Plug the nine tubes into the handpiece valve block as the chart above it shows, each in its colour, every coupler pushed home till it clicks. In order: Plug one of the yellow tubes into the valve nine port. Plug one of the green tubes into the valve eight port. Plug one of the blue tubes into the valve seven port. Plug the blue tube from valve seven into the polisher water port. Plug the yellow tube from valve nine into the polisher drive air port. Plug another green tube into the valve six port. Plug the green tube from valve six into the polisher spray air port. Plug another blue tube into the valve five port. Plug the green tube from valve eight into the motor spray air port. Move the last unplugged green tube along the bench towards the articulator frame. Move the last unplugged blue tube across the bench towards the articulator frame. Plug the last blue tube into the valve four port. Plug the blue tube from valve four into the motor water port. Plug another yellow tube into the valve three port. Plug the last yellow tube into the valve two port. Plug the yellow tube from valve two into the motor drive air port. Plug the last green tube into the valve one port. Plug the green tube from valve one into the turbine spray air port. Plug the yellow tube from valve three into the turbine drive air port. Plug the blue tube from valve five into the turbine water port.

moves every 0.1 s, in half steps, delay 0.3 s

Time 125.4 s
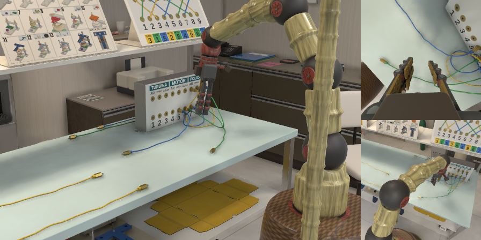C518 R523634697486599496474500596044e585531616

R519530441501462498500
R519522439501462498500
R520516435501460498500
R520510435500460500500
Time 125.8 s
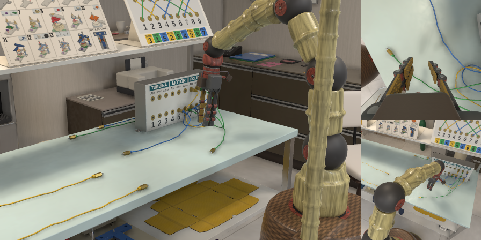C518 R526643684489599493444500583044e587529610

R521506433500460500500
R522508438501460498500
R518512445501460498500
R514518458501462498500
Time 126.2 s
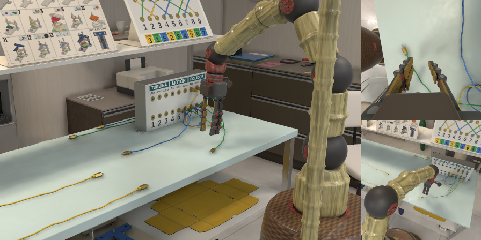C518 R530646671492599491423500564044e590527603

R509520474501466498500
R506520485500472500500
R504516495500480500500
R502508499500490500500
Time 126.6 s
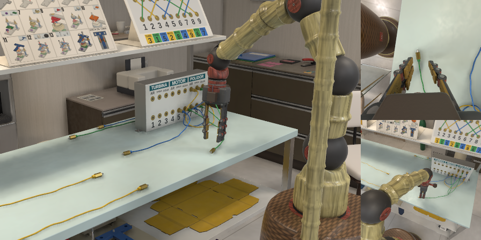C518 R533649662496599491410500544044e592526599

hold
hold
hold
hold
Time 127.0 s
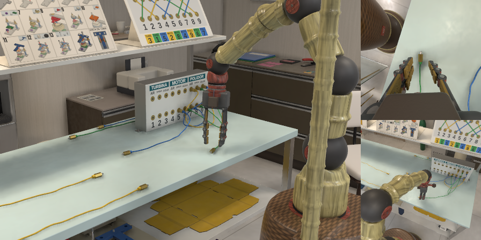C518 R533652661497599490405500532044e591527600

hold
R504498501
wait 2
R502496501
hold
R502498501500500500480
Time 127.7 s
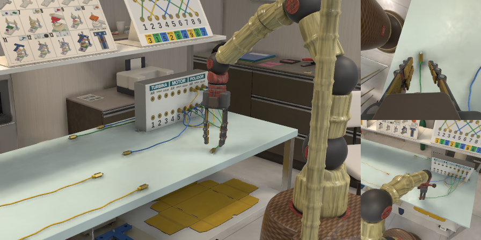C518 R534652662497599490405500533044e591527600

R502502499500504500500
R502508499502508501500
R503514497502512501500
R503518497502512501500
R503518497
R502516499
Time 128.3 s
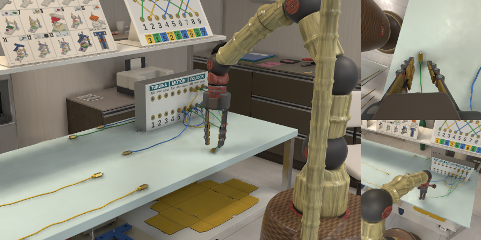C518 R534654661496600491407500537030e591527600

R502512499
R502508501
hold
hold
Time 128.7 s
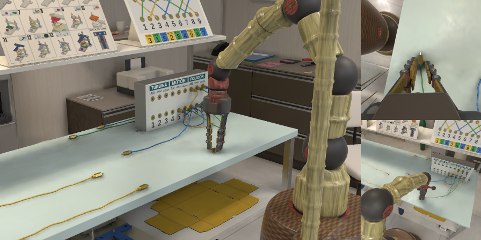C518 R534658661496600491408500540024e590528601

R500504500500500500476
hold
R502504501499500502500
hold
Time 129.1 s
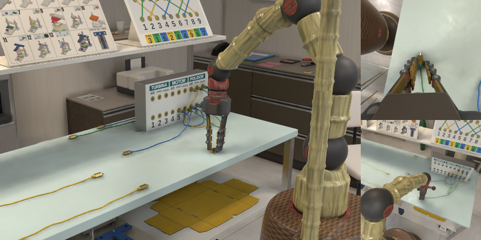C518 R534658661497600492408500540024e590528601

hold
hold
hold
hold
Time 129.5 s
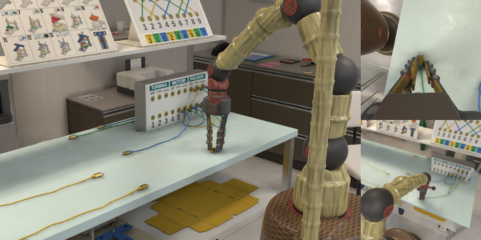C518 R534658661497600491409501541020e589528601

hold
hold
hold
hold
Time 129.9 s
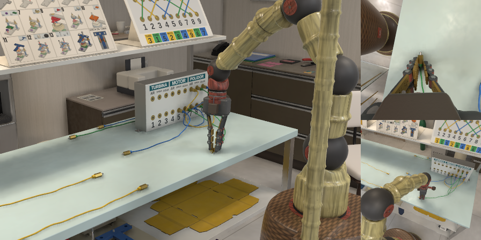C518 R534658661497600491409501540013e589528601

R500492500
R501482502
R502470509500504500500
R502462515500510500500
R496460528498520499500
